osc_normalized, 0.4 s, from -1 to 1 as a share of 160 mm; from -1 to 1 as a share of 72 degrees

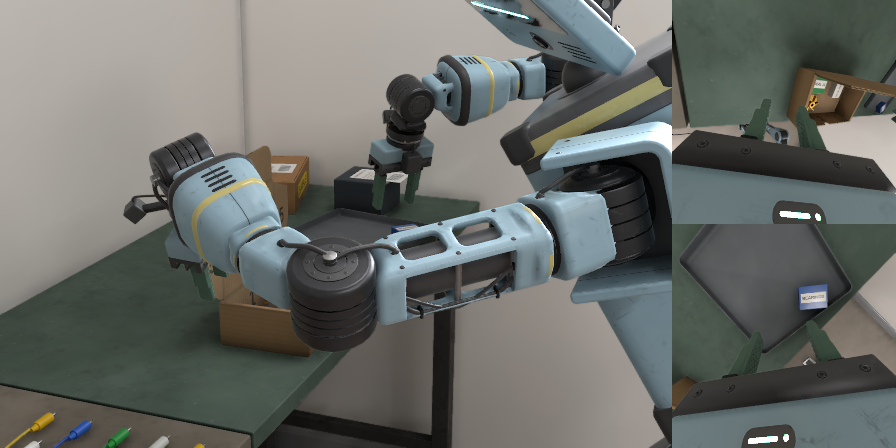R 535 -393 106, 19 -16 -97, -63 -78 0, 61. L 605 215 149, 6 -43 -90, -2 -90 43, 36. Base. Camera -55 1475 680, 34 -89 -30, -94 -35 -1

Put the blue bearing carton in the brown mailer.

[0.019, -0.391, -0.126, -0.001, 0.000, -0.086, -0.11, 0.000, 0.000, 0.000, 0.000, 0.000, 0.000, 0.34, 0.000, 0.000, 0.000]
